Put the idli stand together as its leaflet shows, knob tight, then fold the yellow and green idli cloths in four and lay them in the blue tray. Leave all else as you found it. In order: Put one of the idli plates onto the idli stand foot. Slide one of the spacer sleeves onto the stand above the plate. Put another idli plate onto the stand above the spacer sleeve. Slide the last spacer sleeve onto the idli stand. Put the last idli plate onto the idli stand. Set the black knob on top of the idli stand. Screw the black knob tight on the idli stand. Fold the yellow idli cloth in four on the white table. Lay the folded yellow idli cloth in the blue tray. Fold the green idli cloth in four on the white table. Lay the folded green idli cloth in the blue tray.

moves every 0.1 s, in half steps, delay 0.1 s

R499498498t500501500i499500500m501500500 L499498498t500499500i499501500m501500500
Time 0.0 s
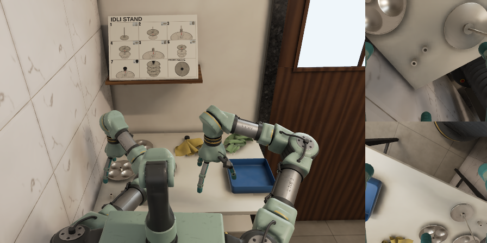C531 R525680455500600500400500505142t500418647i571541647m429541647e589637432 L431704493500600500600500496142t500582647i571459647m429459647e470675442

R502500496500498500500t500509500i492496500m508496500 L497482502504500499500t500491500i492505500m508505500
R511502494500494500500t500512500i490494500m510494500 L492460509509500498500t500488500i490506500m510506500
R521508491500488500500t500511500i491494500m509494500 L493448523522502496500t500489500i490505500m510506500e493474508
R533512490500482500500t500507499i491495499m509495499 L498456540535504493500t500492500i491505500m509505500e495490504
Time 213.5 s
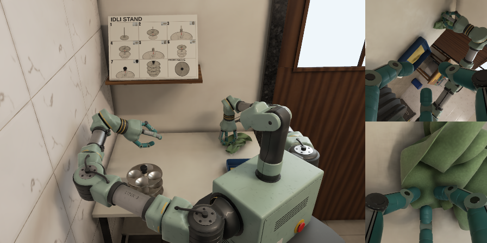C531 R560737591499600500503500400021t500483647i517510647m483509647e601665534 L469673509572557538485459590039t500527647i524486646m476486647e432652416

Rt500505500i496498500m504498500
Rt500505500i496498500m504498500
R502500496t500505500i496498500m504498500
Rt500505500i496498500m504497500
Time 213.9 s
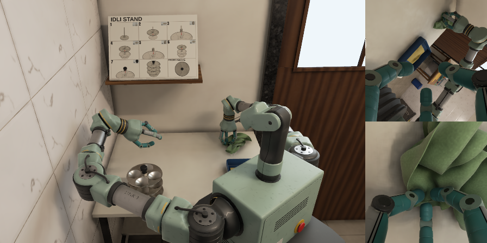C531 R560737590499600500503500400010t500489647i512507647m488507647e601665534 L469673509572557538485459590039t500527647i524486646m476486647e432652416

R502502496t500505500i496498500m504497500
Rt500505500i496497500m505497500
Rt500501499i495497499m505496499
R502502496i494496499m502498499
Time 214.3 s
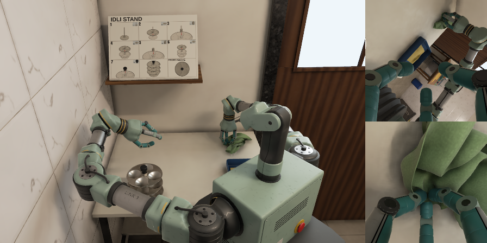C531 R560736590499600500503500400005t500492648i510506648m490506648e601664534 L469673508572557538485459590039t500527647i524486646m476486647e432652416

Ri493496499
Rt500508497i492496496m509495496
Rt500513494i488493491m515491491
Rt500516491i484491487m520489487
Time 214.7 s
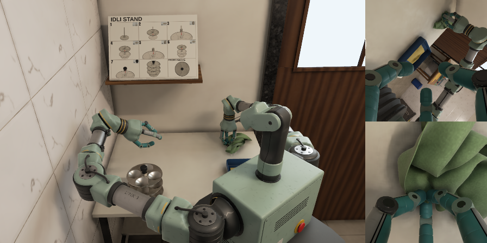C531 R560737590499600500503500400001t500493647i506503647m490506648e601664534 L469673509572557538485459590039t500527647i524486646m476486647e432652416

R500502497t500515492i485493489
Ri486493490
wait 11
R500474490
R498450481502498499500
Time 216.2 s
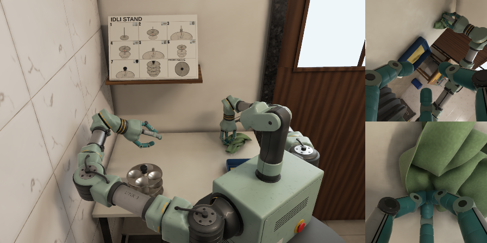C531 R560736590499600500503500400000t500494647i506503645m491506648e601664534 L469673509572557538485459590039t500527647i524486646m476486647e432652416

R492434450502496499500
R488434416500494500500
R484438387499492498500
R478442373499492498500
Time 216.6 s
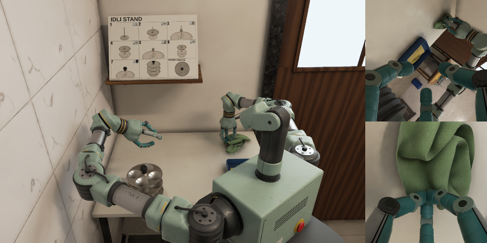C531 R558727582500600501505501400000t500494647i506503645m491506648e608659533 L469673509572557538485459590039t500527647i524486646m476486647e432652416

R466440373499492498500
R454436377500492500500
R438426389498490501500
R429420401497490500500
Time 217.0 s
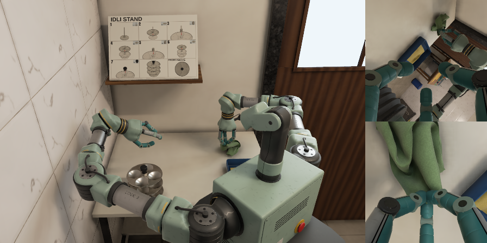C531 R553718562500600501510501401000t500494647i506503645m491506648e617653532 L469673509572557538485459590039t500527647i524486646m476486647e432652416

R421416410497490500500
R416414416499492498500
R412414418500492500500
R414414420500492500500
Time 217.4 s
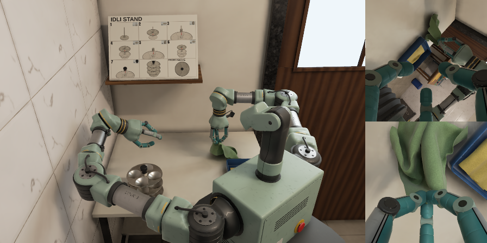C531 R540704547500600501515501401000t500494647i506503645m491506648e611647533 L469673509572557538485459590039t500527647i524486646m476486647e432652416

R414412420500490500500
R416408423500490500500
R420402425499490498500
R425396432497492500500
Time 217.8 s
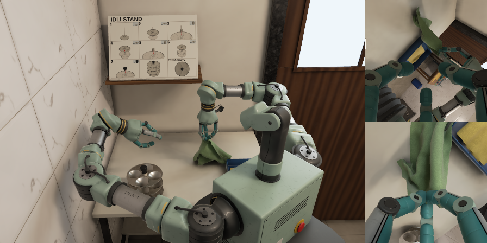C531 R526690535501600501521501402000t500494647i506503645m491506648e597638532 L469673509572557538485459590039t500527647i524486646m476486647e432652416

R430388438498492501500
R436382443498492501500
R444378450500490500500
R450374455500490500500
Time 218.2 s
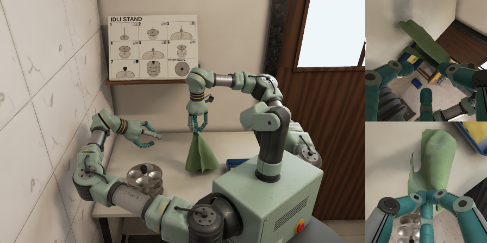C531 R514672525501600500525500403000t500494647i506503645m491506648e585626527 L469673509572557538485459590039t500527647i524486646m476486647e432652416

R459388463500492500500
R468408472500494500500
R481442482
R491468492
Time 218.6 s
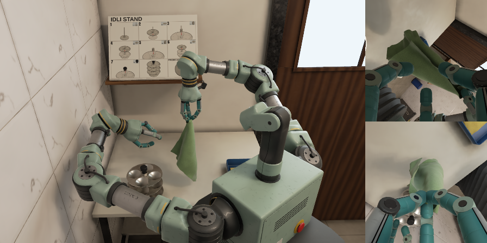C531 R507654519501600500530500405000t500494647i506503645m491506648e576613519 L469673508572557538485459590039t500527647i524486646m476486647e432652416

hold
hold
hold
hold
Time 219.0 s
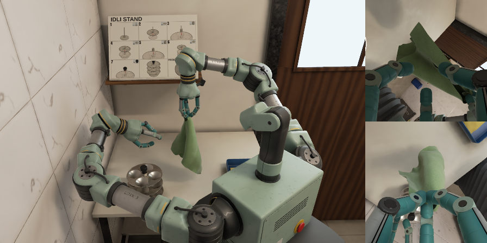C531 R506652518501600500530500405000t500494647i506503645m491506648e574611517 L469673509572557538485459590039t500527647i524486646m476486647e432652416

hold
hold
R506500501
hold
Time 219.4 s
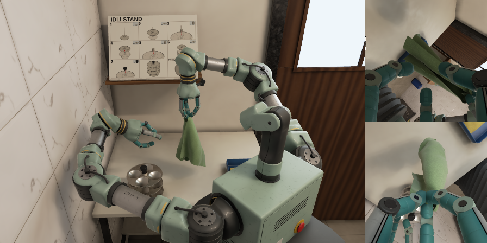C531 R506652518501600500530500405000t500494647i506503645m491506648e574611517 L469673508572557538485459590039t500527647i524486646m476486647e432652416

hold
hold
hold
hold
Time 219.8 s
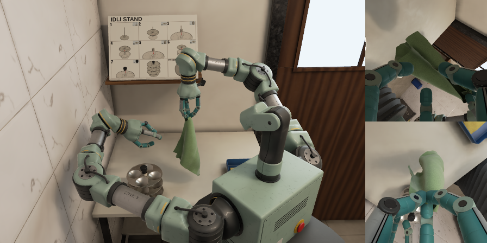C531 R506652519501600500530500405000t500494647i506503645m491506648e574611517 L469673509572557538485459590039t500527647i524486646m476486647e432652416

hold
hold
hold
hold
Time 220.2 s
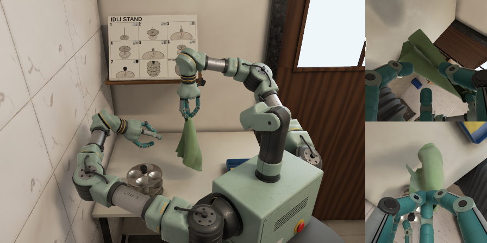C531 R506652519501600500530500405000t500494647i506503645m491506648e574611517 L469673508572557538485459590039t500527647i524486646m476486647e432652416

hold
hold
B500500498
B501501488
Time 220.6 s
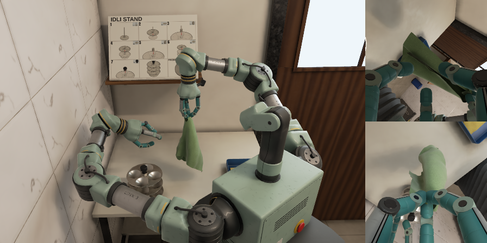C531 R506652519501600500530500405000t500494647i506503645m491506648e574611517 L469673509572557538485459590039t500527647i524486646m476486647e432652416

B503501470
B505502452
B506502439
B507503433
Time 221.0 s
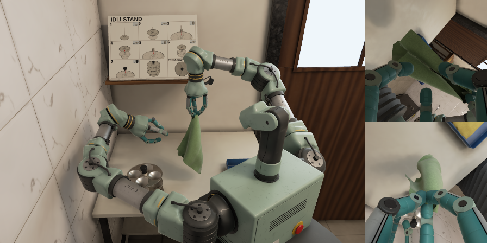C531 R516652524501600500521500402000t500494647i506503645m491506648e581611516 L478673517576557532493459591039t500527647i524486646m476486647e432652426

B507503434
B506502441
B504501455
B502501474
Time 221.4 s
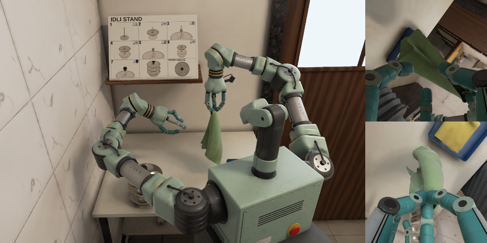C531 R536652532501600500503500400000t500494647i506503645m491507648e600611513 L498674532580557517510459591039t500527647i524486646m476486647e437652451

hold
hold
hold
hold
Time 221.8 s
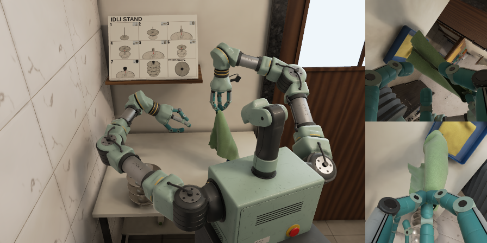C531 R540652533501600500501500400000t500494647i506503645m491507648e604611511 L501673534581557515512459590039t500527647i524486646m476486647e438652457

hold
hold
hold
hold
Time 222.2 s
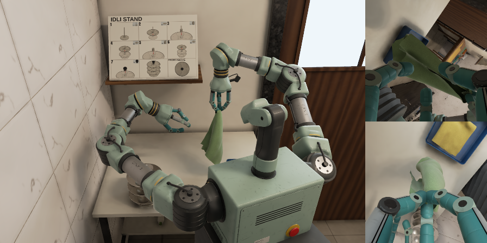C531 R540652533501600500501500400000t500494647i506503645m491507648e604611511 L501673534581557515512459590039t500527647i524486646m476486647e438652457

hold
hold
hold
hold
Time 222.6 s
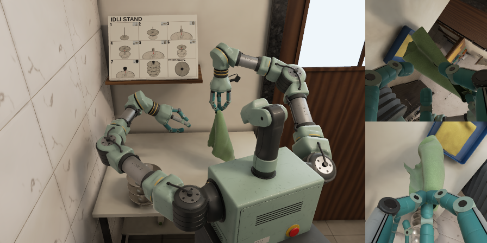C531 R540652533501600500501500400000t500494647i506503645m491507648e604611511 L501673534581557515512459590039t500527647i524486646m476486647e438652457

hold
hold
hold
hold
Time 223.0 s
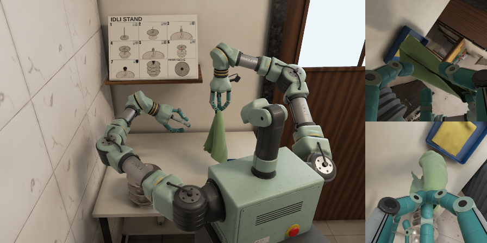C531 R540652533501600500501500400000t500494647i506503645m491507648e604611511 L501673534581557515512459590039t500527647i524486646m476486647e438652457

hold
hold
hold
hold
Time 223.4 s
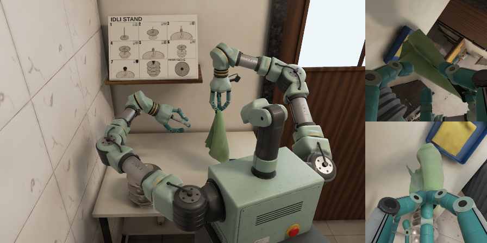C531 R540652533501600500501500400000t500494647i506503645m491507648e604611511 L501673534581557515512459590039t500527647i524486646m476486647e438652457

hold
hold
hold
hold
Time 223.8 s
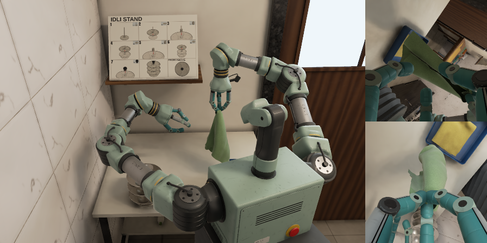C531 R540652533501600500501500400000t500494647i506503645m491507648e604611511 L501673534581557515512459590039t500527647i524486646m476486647e438652457

hold
hold
hold
hold
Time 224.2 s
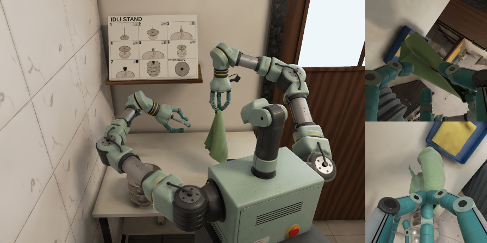C531 R540652533501600500501500400000t500494647i506503645m491507648e604611511 L501673534581557515512459590039t500527647i524486646m476486647e438652457

hold
hold
hold
hold
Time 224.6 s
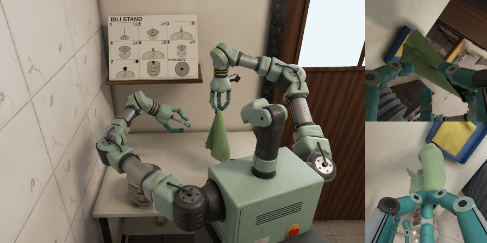C531 R540652533501600500501500400000t500494647i506503645m491507648e604611511 L501673534581557515512459590039t500527647i524486646m476486647e438652457

hold
hold
hold
hold
